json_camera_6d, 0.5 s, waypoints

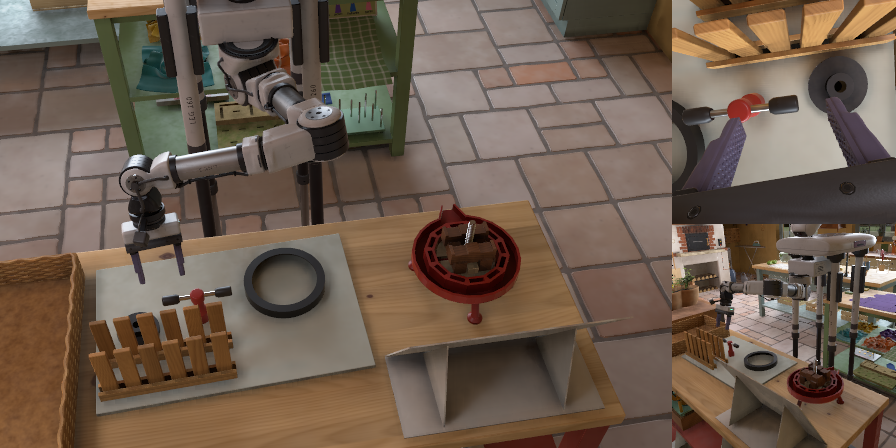R -358 100 1606, 8 86 50, -96 21 -19, 70. Base. Camera 1439, 0 -67 -74
{"arm": {"position": [-0.358, 0.100, 1.606], "rotation": [0.268, 0.465, -0.844, -0.960, 0.205, -0.192], "gripper": 0.070}, "base": [0.000, 0.000, 0.000]}

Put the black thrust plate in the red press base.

{"arm": {"position": [-0.433, 0.168, 1.655], "rotation": [0.273, 0.441, -0.855, -0.958, 0.203, -0.201], "gripper": 0.070}, "base": [0.000, 0.000, 0.000]}
